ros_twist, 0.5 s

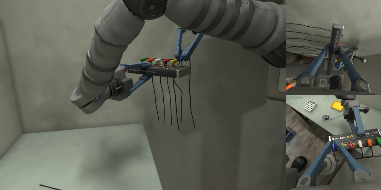R 328 271 315, -9 64 -77, 99 14 0, 9. L 437 331 264, 11 -99 11, -2 11 99, 24. Camera -161 899 417, 71 -65 -28, -69 -73 -5

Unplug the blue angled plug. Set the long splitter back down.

right_twist: {linear: {x: 0.000, y: 0.000, z: 0.000}, angular: {x: 0.00, y: 0.00, z: 0.00}}
right_gripper: {position: 0.000}
left_twist: {linear: {x: 0.001, y: -0.001, z: 0.004}, angular: {x: -0.02, y: 0.02, z: 0.00}}
left_gripper: {position: 0.000}
